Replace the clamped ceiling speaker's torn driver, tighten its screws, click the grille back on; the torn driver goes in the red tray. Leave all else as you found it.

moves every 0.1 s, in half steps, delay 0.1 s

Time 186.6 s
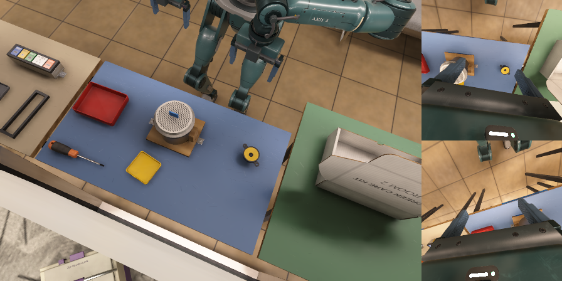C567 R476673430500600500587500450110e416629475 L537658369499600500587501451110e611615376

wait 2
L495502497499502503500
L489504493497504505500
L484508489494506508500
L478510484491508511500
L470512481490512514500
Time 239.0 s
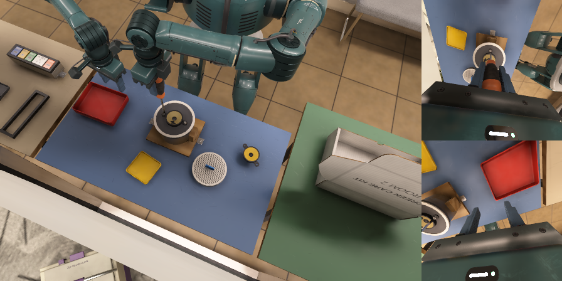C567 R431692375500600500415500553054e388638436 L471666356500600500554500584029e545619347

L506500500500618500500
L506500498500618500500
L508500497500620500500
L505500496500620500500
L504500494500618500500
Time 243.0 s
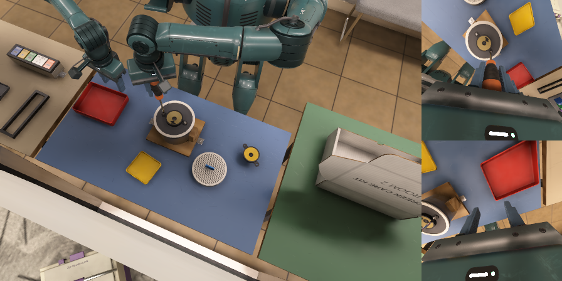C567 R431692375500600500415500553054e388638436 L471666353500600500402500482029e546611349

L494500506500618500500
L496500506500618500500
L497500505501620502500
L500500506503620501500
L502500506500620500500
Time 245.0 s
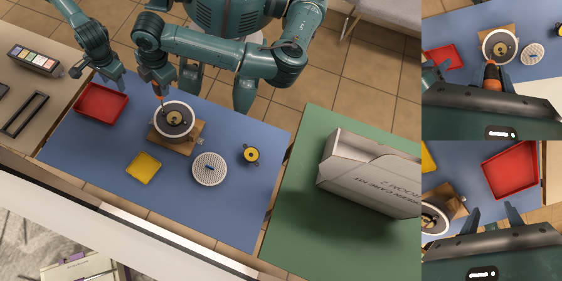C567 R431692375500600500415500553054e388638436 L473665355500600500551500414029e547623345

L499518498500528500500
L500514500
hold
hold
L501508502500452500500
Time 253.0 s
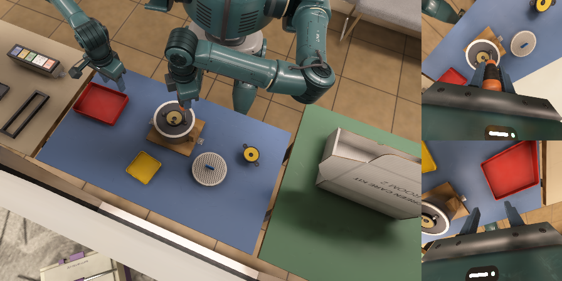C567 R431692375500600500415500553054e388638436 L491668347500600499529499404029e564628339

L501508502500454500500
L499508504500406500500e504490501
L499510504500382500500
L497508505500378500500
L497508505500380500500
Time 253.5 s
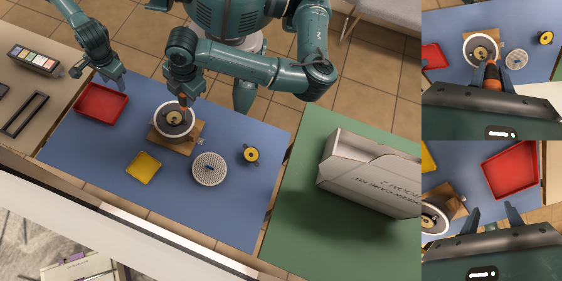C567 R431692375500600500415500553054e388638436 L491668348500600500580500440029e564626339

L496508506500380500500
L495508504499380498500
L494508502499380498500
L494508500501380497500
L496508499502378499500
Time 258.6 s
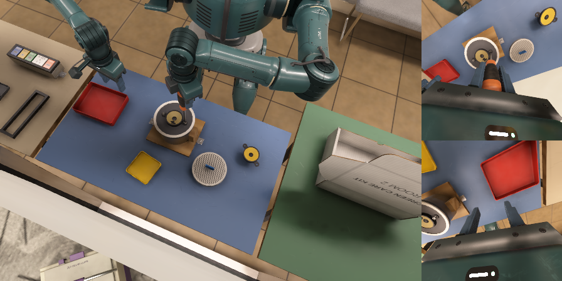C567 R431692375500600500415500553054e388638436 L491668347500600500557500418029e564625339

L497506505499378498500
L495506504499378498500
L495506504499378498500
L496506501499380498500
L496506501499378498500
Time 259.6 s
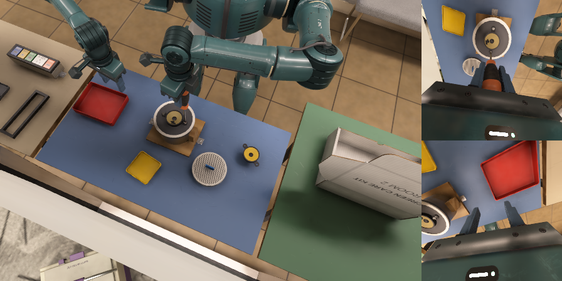C567 R431692375500600500415500553054e388638436 L488668348499600500539500592029e563616341

L499506496501378497500
L501506496502378499500
L503506495502378499500
L503506495502378499500e501474510
L503506495502380499500
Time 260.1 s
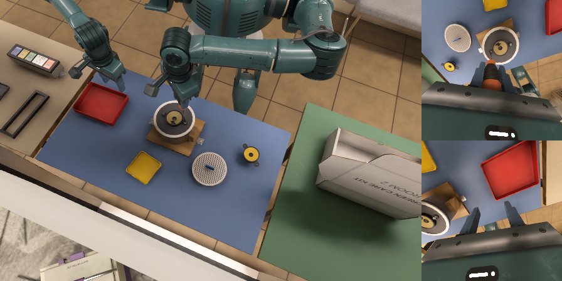C567 R431692375500600500415500553054e388638436 L488668347499600499437500578029e563611343

L503506497501380497500
L506506498502380499500
L506506498500386500500
L504498501500426500500
L500490500502478499500
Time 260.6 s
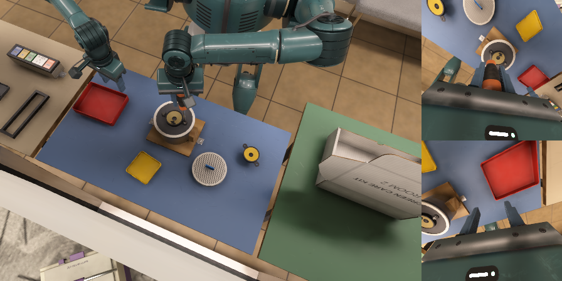C567 R431692375500600500415500553054e388638436 L489668346500600499403500477029e563603347

L496488501502540499500
L495492504502590499500
L496498506500614500500
L495500504501618502500
L497500505501618502500
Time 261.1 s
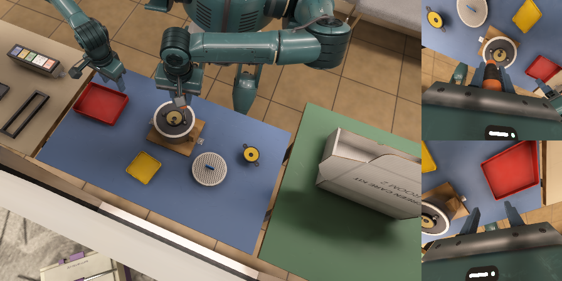C567 R431692375500600500415500553054e388638436 L488666346500600500403500525029e563606345

L498500507501618502500
L500500506500618500500
L500500506500618500500
L503500508500620500500e500518494
L502498506500618500500e503514495
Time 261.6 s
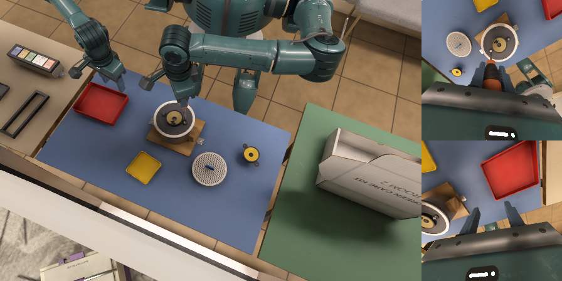C567 R431692375500600500415500553054e388638436 L488666348500600500475500597029e562613342

L504498505500618500500
L506500504500620500500
L507500502502620499500
L506500500502618499500
L506500500500620500500
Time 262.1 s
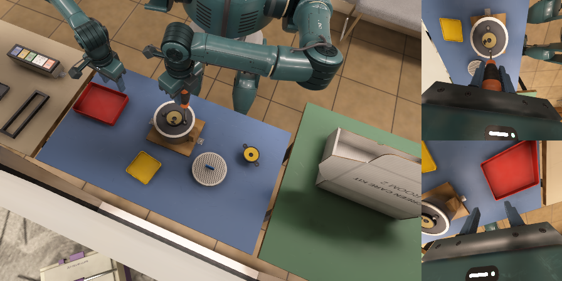C567 R431692375500600500415500553054e388638436 L489666349500600500573500568029e563618341

L506500500501620502500
L508500497500618500500
L505500496500618500500
L504500494500620500500
L502500493502620499500
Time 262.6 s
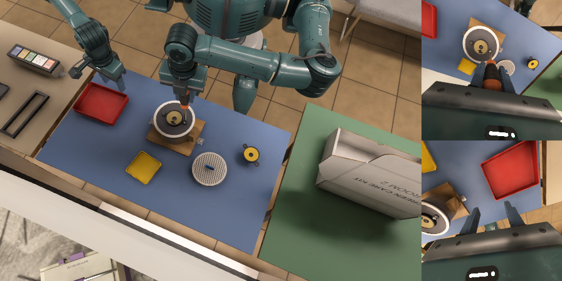C567 R431692375500600500415500553054e388638436 L491666348500600500595500469029e564623339

L502500493500618500500
L500502494500612500500
L499508496500572500500
L500516500500528500500
L501514502500506500500
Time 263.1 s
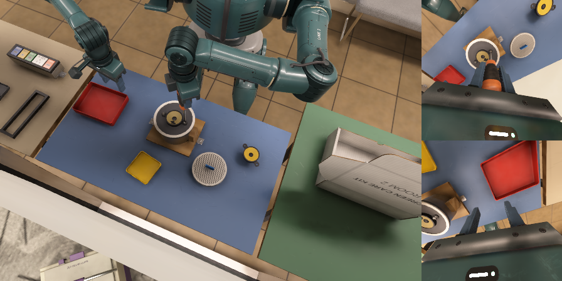C567 R431692375500600500415500553054e388638436 L491666347500600500531500405029e564626339

hold
L500506500
hold
L500506500500492500500
L501506502500452500500
L499506504500408500500e503488501
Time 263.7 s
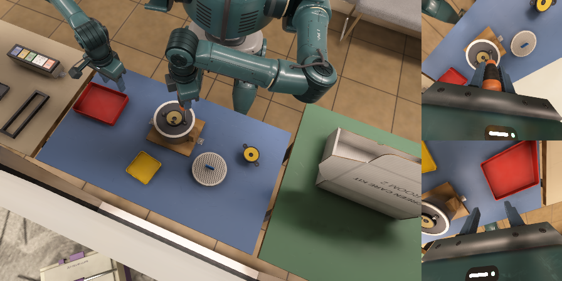C567 R431692375500600500415500553054e388638436 L491668347500600500530500405029e564627339

L498506507499384498500
L497506505499380498500
L497506505500378500500
L497506505500378500500
L495506504499378498500
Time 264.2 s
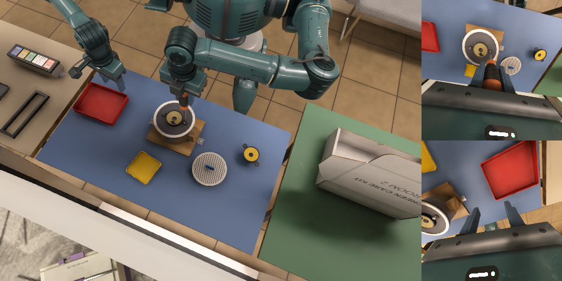C567 R431692375500600500415500553054e388638436 L490668348500600500595500468029e564624339

L494506502499380498500
L494506502501380497500e496480506
L496506499499378498500
L496506499499378498500
L495506497501378497500
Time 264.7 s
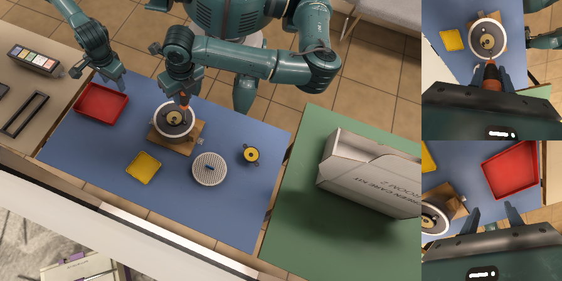C567 R431692375500600500415500553054e388638436 L489668349499600500573501568029e563619340

L496506495502378499500
L499506496502378499500
L499506496502380499500
L501508496501380497500
L501508496501378497500
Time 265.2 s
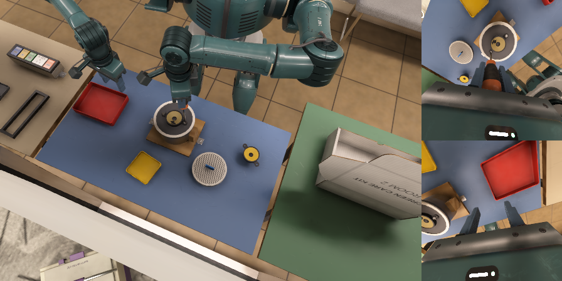C567 R431692375500600500415500553054e388638436 L488667348499600499476501597029e563615342

L503508495502378499500e501476508
L503508495502378499500
L505508496502380499500
L506508498502378499500
L506506498500386500500
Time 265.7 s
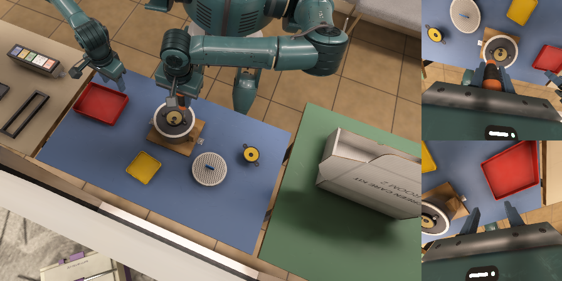C567 R431692375500600500415500553054e388638436 L488667346500600499401500515029e563607344

L504498501502426499500
L501490502502478499500
L497488503502540499500
L495492504500590500500
L495500504501614502500
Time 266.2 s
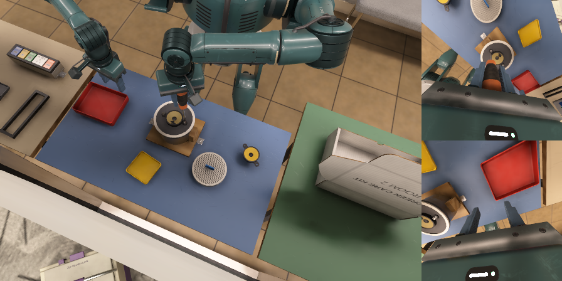C567 R431692375500600500415500553054e388638436 L489666346500600500401500484029e563606345

L495500504501618502500
L497500505500618500500
L498500507500618500500
L498500507500620500500
L500498506501620502500
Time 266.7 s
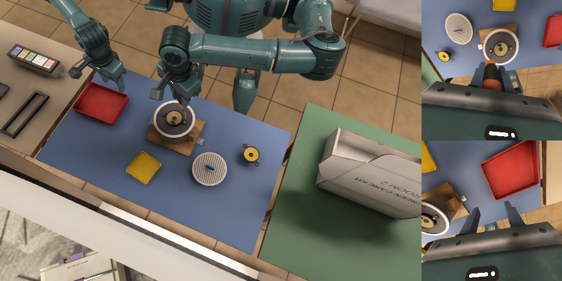C567 R431692375500600500415500553054e388638436 L488666347500600500437500577029e562612343

L502500506500618500500
L504500505500620500500
L504500505502618499500
L506498504502618499500
L507500502500620500500e505512496
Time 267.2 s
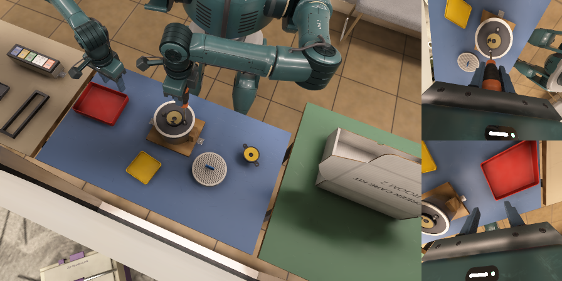C567 R431692375500600500415500553054e388638436 L488666349500600500538500593029e562618341

L507500502501620502500
L508500499500620500500
L508500497500618500500
L505500496500618500500
L505500496500618500500
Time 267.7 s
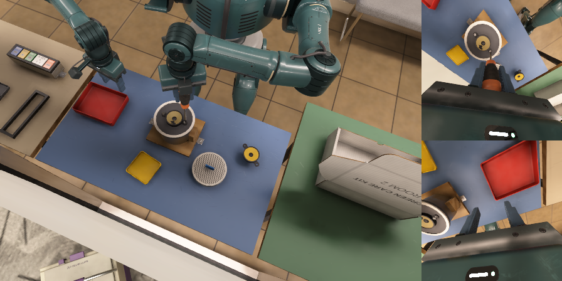C567 R431692375500600500415500553054e388638436 L490666349500600500599500511029e564622340

L503500497502618499500
L503500495500620500500
L502500493500620500500
L500500494500612500500
L499510496500572500500
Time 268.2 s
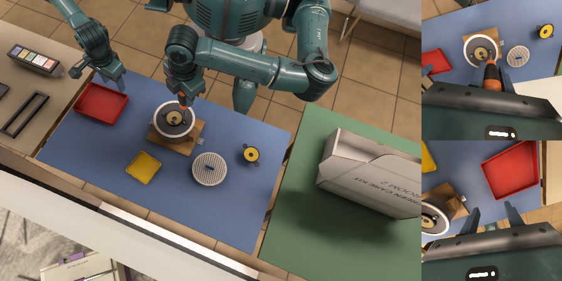C567 R431692375500600500415500553054e388638436 L491666347500600500557500418029e564626339

L499518498500528500500
L500514500
L502508499500500500500
hold
hold
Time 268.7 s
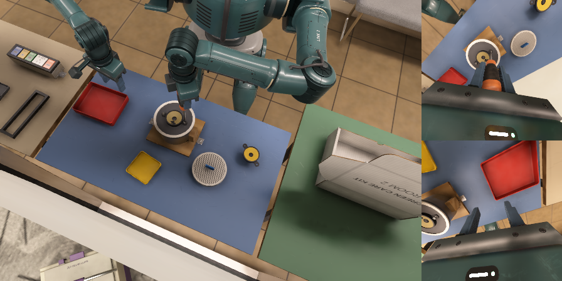C567 R431692375500600500415500553054e388638436 L491667347500600500528500404029e564628339

L501508502499452498500
L500508506499404498500
L498508507499382498500
L498506507500378500500
L497506505500378500500e501484502
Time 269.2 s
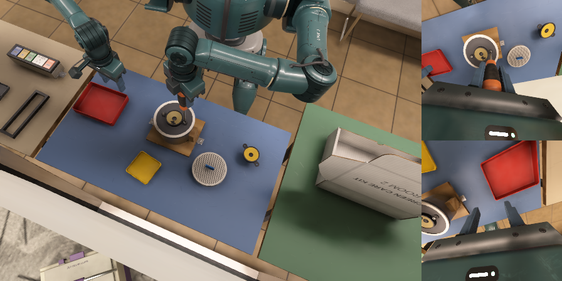C567 R431692375500600500415500553054e388638436 L491667348500600499573500431029e564627339

L497506505500380500500
L495506504502378499500
L494506502501376497500
L494506502501380497500
L494506502499378498500
